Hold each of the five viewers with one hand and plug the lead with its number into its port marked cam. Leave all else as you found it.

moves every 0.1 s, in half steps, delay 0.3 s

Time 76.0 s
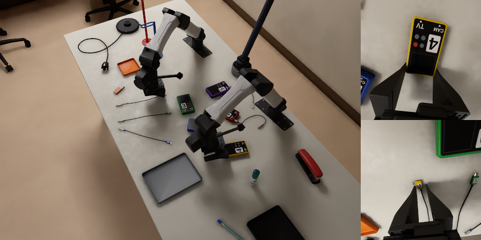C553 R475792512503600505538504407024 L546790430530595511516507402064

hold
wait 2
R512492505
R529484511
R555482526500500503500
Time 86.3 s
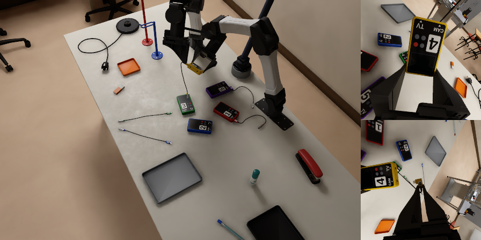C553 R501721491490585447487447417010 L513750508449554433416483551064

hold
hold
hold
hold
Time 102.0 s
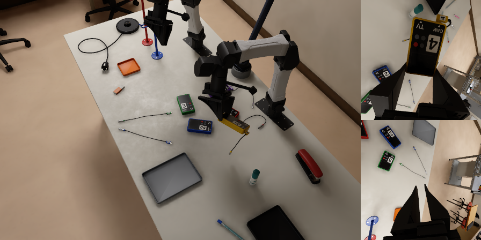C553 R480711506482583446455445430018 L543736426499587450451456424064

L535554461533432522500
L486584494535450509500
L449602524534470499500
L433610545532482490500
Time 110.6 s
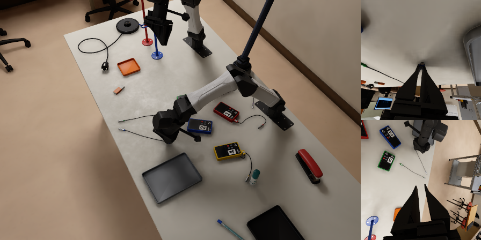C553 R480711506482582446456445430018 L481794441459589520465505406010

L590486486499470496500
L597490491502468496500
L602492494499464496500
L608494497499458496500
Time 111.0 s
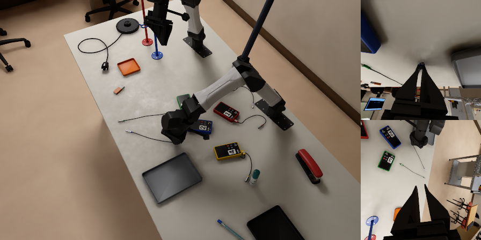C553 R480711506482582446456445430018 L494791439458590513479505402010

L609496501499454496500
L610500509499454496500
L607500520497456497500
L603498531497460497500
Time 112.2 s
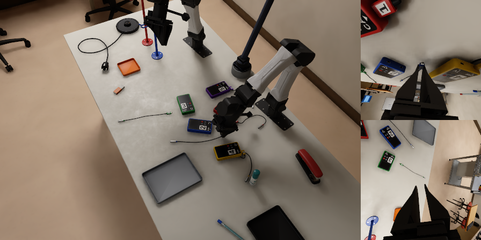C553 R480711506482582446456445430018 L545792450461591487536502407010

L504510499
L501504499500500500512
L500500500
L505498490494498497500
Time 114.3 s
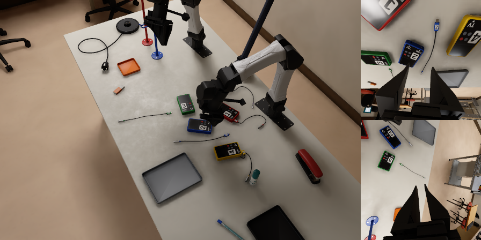C553 R480711506482582446456445430018 L528772457479598503499503400070

L482552513
L491534505
L496516501
hold
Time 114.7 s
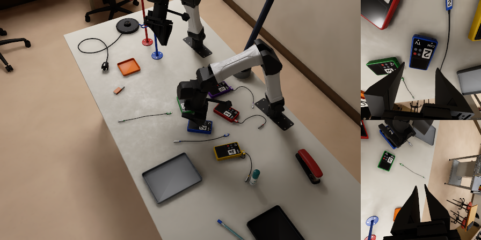C553 R480711506482582446456445430018 L520780462489599508481505402075

hold
L497516497
L499526496501500501500
L497532497
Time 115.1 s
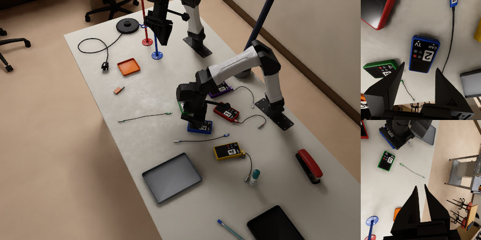C553 R480711506482582446456445430018 L520782462488599508481505402075

L497532497
L499532499500500500500
L500530500
L499526501
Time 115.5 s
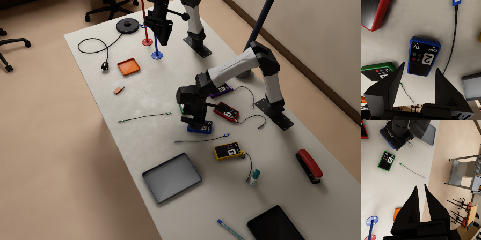C553 R480711506482582446456445430018 L519787461488599508481506402075

L497520500
L497512500
hold
hold
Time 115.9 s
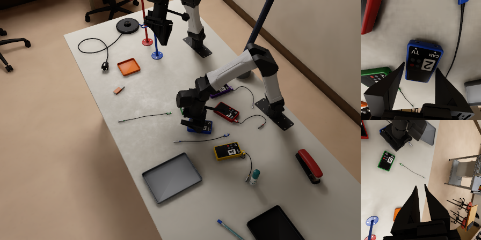C553 R480711506482582446456445430018 L519791461488599508481506402075

L500504500500500500460
L500504500500500500460
L500502500500500500460
L500502500500500500490
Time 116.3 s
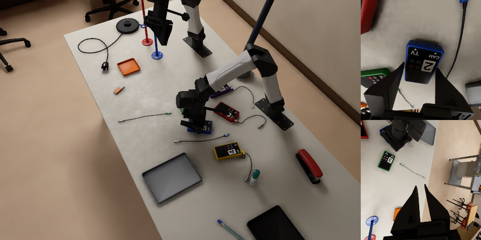C553 R480711506482582446456445430018 L519792461488599508481506402073

L500502500500500500490
L500502500500500500490
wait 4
L499488501500502500500
L499474501500506500500
L500470506501520501500
L502476511503536503500
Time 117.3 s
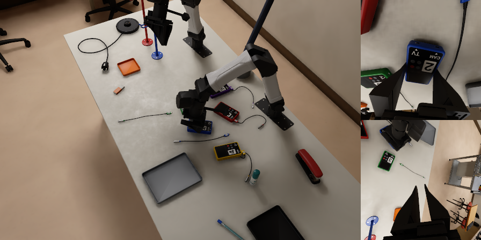C553 R480711506482582446456445430018 L519791462488599508481506402064

L505490517504548502500
L505500517504548502500
L502510514504540502500
L501516510504528502500
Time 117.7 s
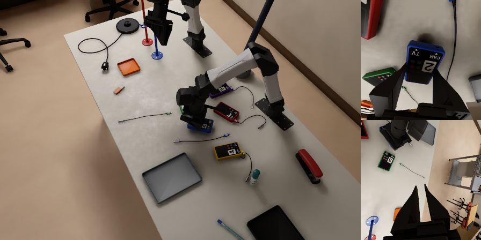C553 R480711506482582446456445430018 L520788463489599512463507407064

L498516504501516501500
L500516500501508501500
L500514500
L499512501
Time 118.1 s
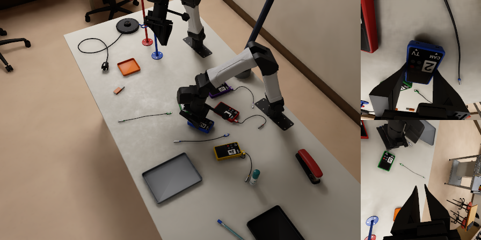C553 R480711506482582446456445430018 L520790465492598515445508417064

hold
L499502501500500500511
L499500501
L499496501
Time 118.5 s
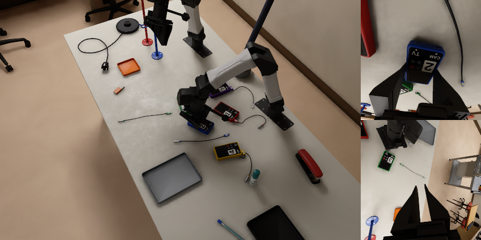C553 R480711506482582446456445430018 L520792465491598516444508417064

L499494501
hold
hold
L500498500
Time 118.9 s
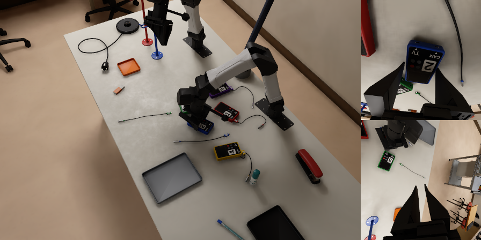C553 R480711506482582446456445430018 L520791465491598516444508418075

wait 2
R510510491503482506500 L499478501
R519520480505462512500 L501454499501498499500
R530538470506440519500 L518430484500482492500
R540552467507424523500 L540420472498464483500
R540560467504416526500 L563440465497446473500
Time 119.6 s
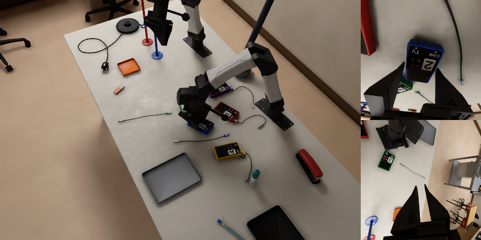C553 R481712505484583446461444426018 L520789465491598516444508417075

R537562467503412527540 L574468466496436466460
R534560469499412528540 L577486466495432464460
R531562469496412528540 L577494466493430463460
R530564468492412526523 L575498470492430461475
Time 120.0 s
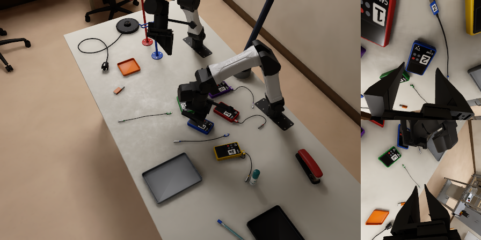C553 R488721499498584445509446416020 L528777460500599514468513406075

R529566466490410525500 L572504475494432460500
R530566468487412525500 L559516479493444466500
R530564465482414525500 L542530484496460474500
R529568460479412524500 L523536490498478483500
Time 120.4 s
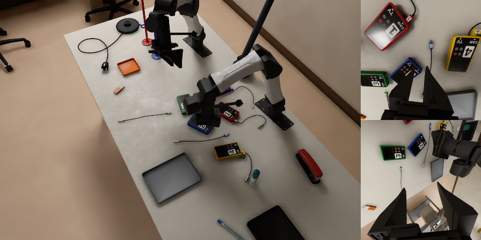C553 R494733494514584447562451439075 L542776454519597514516511402024

R525568456476412521500 L509536495499490490500
R525568456473414521500 L503524497
R525568453469414520500
R528574450466414519500
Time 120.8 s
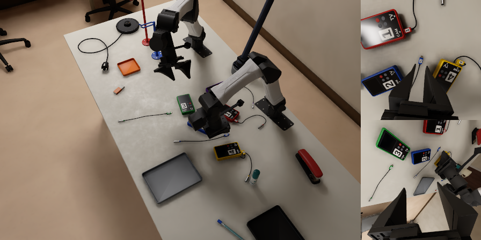C553 R499745487530582451591460488075 L549781451530594517539505408024

R533578446465416518500
R538580444461416516500
R540580448463420512500
R536576457467436508500
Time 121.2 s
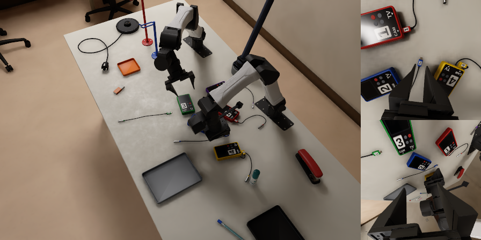C553 R504758479545578457586475546075 L549783451531594518540504408024

R530566468474454504500
R518554481486474502500
R509540495
R504524502500496500500
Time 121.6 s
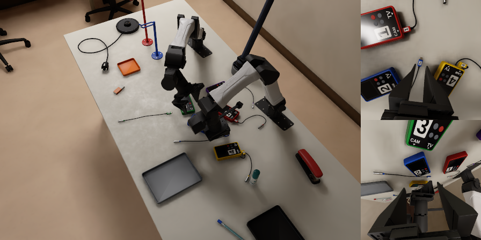C553 R510772471557574464556496583075 L549783451531594518540504408024

hold
hold
hold
R499510496496500498500 L500518503500504500500
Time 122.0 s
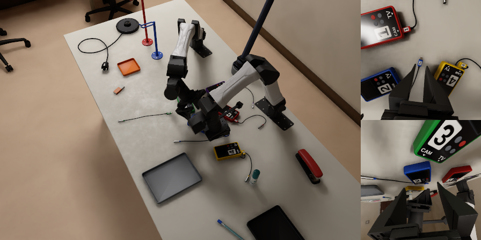C553 R512779469559573467550500587075 L549783451531594518540504408024

R497522497 L500530506500510500500
R497528500 L501536504
R497526500499500499500 L501534501
R499528499 L500528500
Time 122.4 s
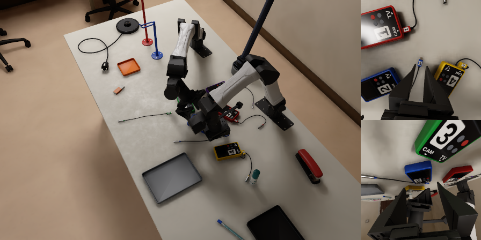C553 R512781469559573466550500587075 L549785452531594517539504408024

R500528500 L499522499
R500526500
R501522501
R503516500
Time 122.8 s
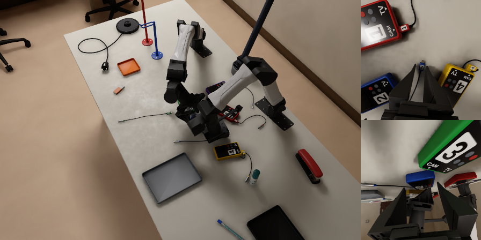C553 R511787469559573465550500587075 L549790452531594517536504407024

hold
hold
hold
R500500500499500499460
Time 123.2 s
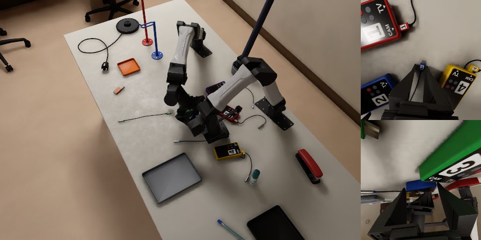C553 R511790469559573465550500587075 L549790452531594517536504407024

R500500500499500499460
R501498499500500500460
R501498499500500500490
R500498497499500499490
R500498497499500499490
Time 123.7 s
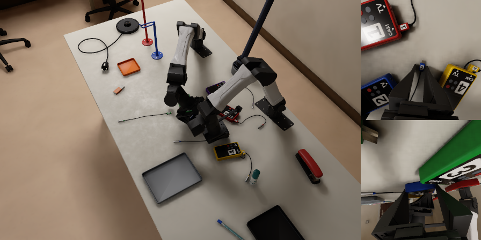C553 R511791470560572465550500587064 L549790452531594517536504407024

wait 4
L500504497
L500500497500502500476
hold
L501500499
hold
L500500500
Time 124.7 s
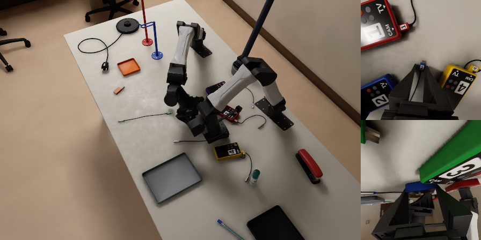C553 R511791470559573466550500587064 L549790452531594516536504407010

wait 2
R502474493 L490478492495500510500
R499448490497500497500 L478450488489500518500
R482416498497504500500 L470414481483502529500
R463398512500512503500 L470386479481500536500
R433394528501522507500 L474366483479500540500
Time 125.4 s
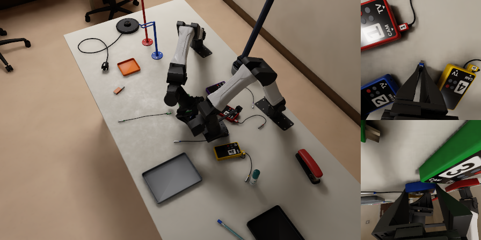C553 R511788469559573466550500587064 L548788451528595515536504407010

R409402539501530510500 L481360490478498541500
R398418548504534510500 L493362504481494541500
R397430555505538509500 L502368517486486542500
R399430561504540510500 L507378537499470541500
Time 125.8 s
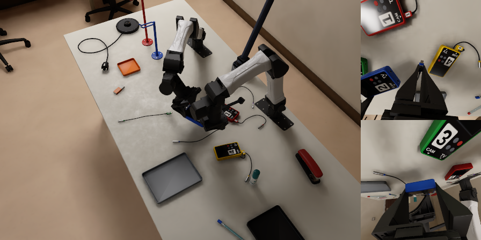C553 R502771473553575461558501581064 L541767448504600502535501406010

R404430567504542513500 L503392554515456540500
R412436582506542513500 L492422563532444533500
R427436592506542513500 L480452564544438522500
R456428601508542515500 L467478562555436510500
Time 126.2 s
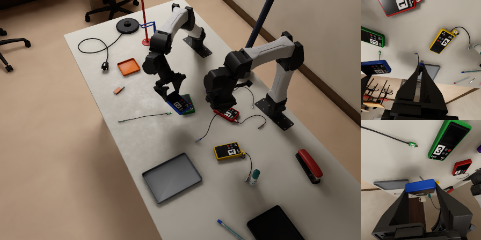C553 R482758483536580453576504565064 L540743451476597494546506412010

R488416600508540517500 L457490557559436503500
R536416591506530519500 L455498551561438496500
R577422579503520519500 L454500544561440490500
R607436568501508516500 L453500537563442486500
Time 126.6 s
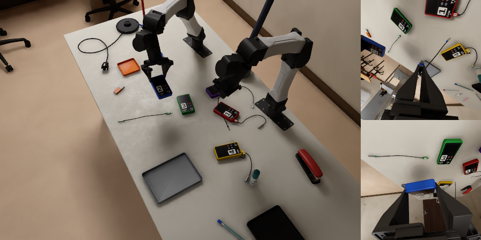C553 R470746500514585449590510542064 L536735463463592509574535442010

R616444560498498515500 L450500534563442483500
R619454554495494515500 L447498534563442481500
R616458551492492515500 L447496537561446478500
R600468539492492512500 L455490543548458481500
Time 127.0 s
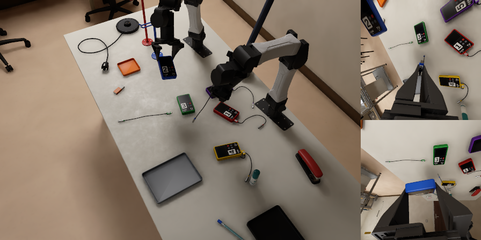C553 R484732514498587450592520532064 L528735471462587531590543492010

R578478524492494510500 L465486551533470486500
R550492498 L475486550520484493500
R527502476497500503500 L482488543509492498500
R508504474 L490492528
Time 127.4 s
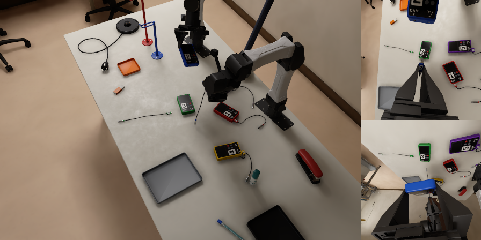C553 R505726522494584446588530537064 L519734479460579547591526533010

R501498480
L498498504
hold
hold
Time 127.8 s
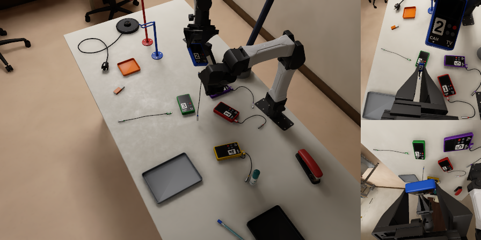C553 R510727521494584447587530538064 L516732486460577550590522539010

hold
hold
hold
hold
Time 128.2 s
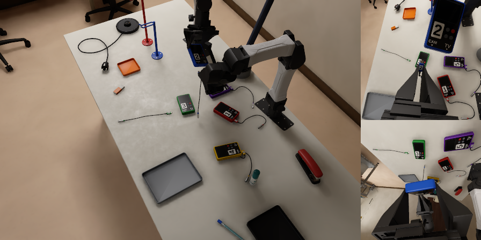C553 R510726520494584447587530538064 L516732486460577550590522539010

hold
hold
hold
hold
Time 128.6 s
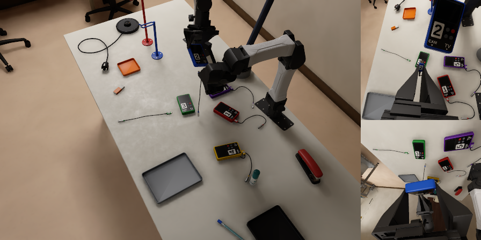C553 R510726520494584447587530538064 L516732486460577550590522539010

hold
hold
hold
hold
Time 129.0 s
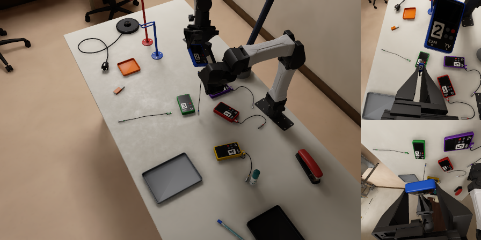C553 R510726520494584447587530538064 L516732486460577550590522539010

hold
hold
L502502511501498499500
L506502524504496496500
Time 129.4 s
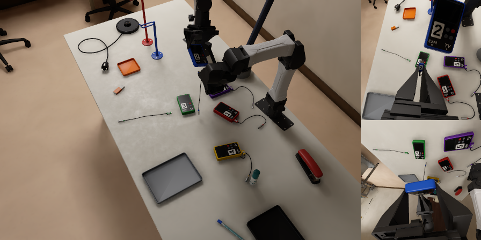C553 R510726520494584447587530538064 L516732486460577550590522539010

L506500527
L500498521
L496496517
L495496512
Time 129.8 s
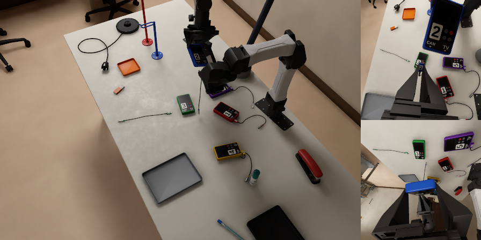C553 R510726520494584447587530538064 L517732489461577551590519540010

hold
hold
hold
hold
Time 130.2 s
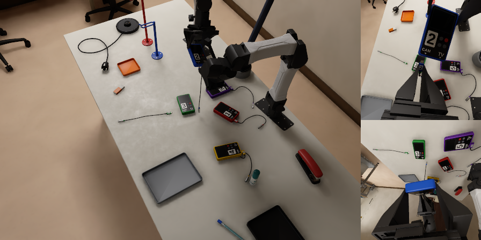C553 R510726520494584447587530538064 L517732492461577551590519540010

hold
hold
hold
hold
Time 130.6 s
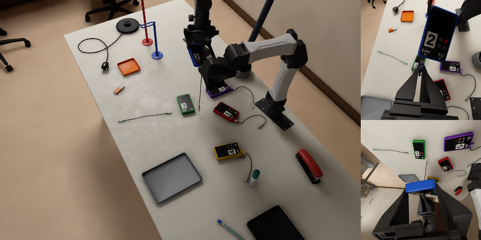C553 R510726520494584447587530538064 L517732492461577551590519540010

hold
hold
hold
hold
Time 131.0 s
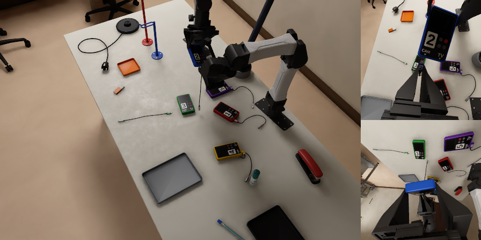C553 R510726520494584447587530538064 L517732492461577551590519540010

hold
hold
L494496505497498500500
R498494489 L492492512
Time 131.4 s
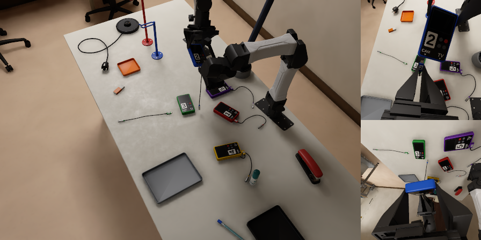C553 R510726520494584447587530538064 L517732492461577551590519540010

R501488477489500499500 L493486517501500501500
R506482468482498498500 L495484515506504503500
R510474454478496496500 L496480517511506506500
R512470441472494496500 L496482520
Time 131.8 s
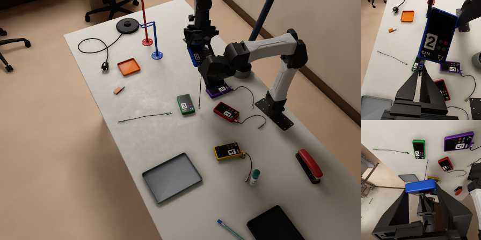C553 R510726520494584447587531538064 L516731493461577550589518541010

R512464435468494494500 L498486518
R514460428463492495500 L498494518510506505500
R514454423461492495500 L499498517507506502500
R513450419458492495500 L500498518
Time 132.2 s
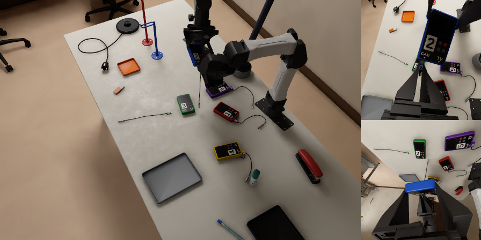C553 R511726520495584446587530538064 L516731493461577550589519541010

R506450417458496498500 L507498520510506499500
R500448416457498501500 L514496522
R494446416455500503500 L521494524512508495500
R492444416453502505500 L525492528513510494500
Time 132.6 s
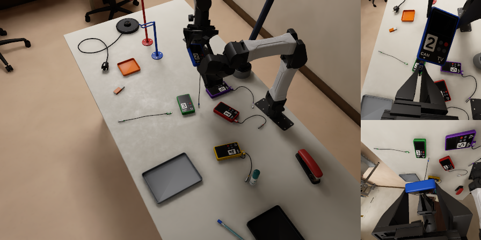C553 R511726519495583445587531538064 L515732493461578549589519540010

R493442412 L527490533510512493500
R493440409 L524484535509516495500
R499446412456498502500 L518480535506516497500
R504456418459496499500 L511476536503518500500
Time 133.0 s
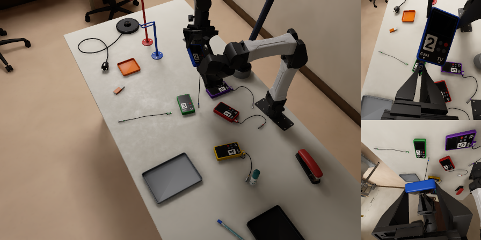C553 R510726519494583445587531537064 L516732494461578550589519541010

R513460419461492495500 L504468537507518505500
R520462415461488492500 L498458542514518512500
R525456402457486491500 L496448549523518517500
R528448394450484489500 L497444556530520519500
